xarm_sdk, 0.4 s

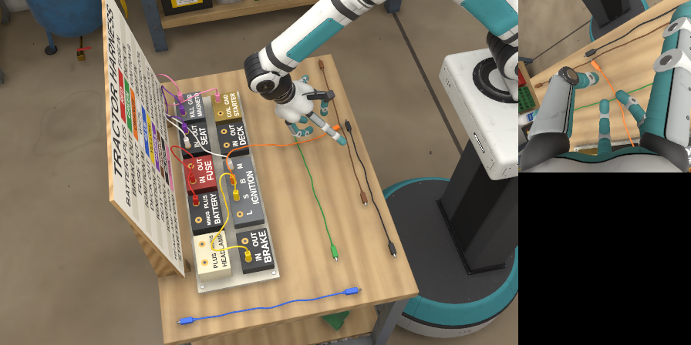R 493 -71 114, -50 -8 -86, 85 15 -51, 39, tips 0 -28 147, 111 -36 131, 16 22 147, -16 22 147, -110 -36 131. Base. Camera 731 747 1171, -6 -55 -84, -98 18 -5
arm.set_servo_cartesian([492.9, -71.2, 113.7, -149.5, -0.4, 100.1])
arm.set_gripper_position(212)
arm.move_thumb(0.0, -27.9, 146.7)
arm.move_index(110.5, -35.8, 131.3)
arm.move_middle(16.1, 22.3, 146.7)
arm.move_ring(-16.5, 22.4, 146.9)
arm.move_little(-110.4, -35.8, 131.5)
base.move(0.0, 0.0, 0.0)

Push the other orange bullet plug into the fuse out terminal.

arm.set_servo_cartesian([439.1, -101.9, 69.4, -137.9, 0.2, 109.5])
arm.set_gripper_position(217)
arm.move_thumb(0.0, -28.2, 146.8)
arm.move_index(113.1, -36.2, 128.8)
arm.move_middle(16.4, 22.8, 146.9)
arm.move_ring(-16.8, 22.8, 147.1)
arm.move_little(-114.1, -36.7, 127.8)
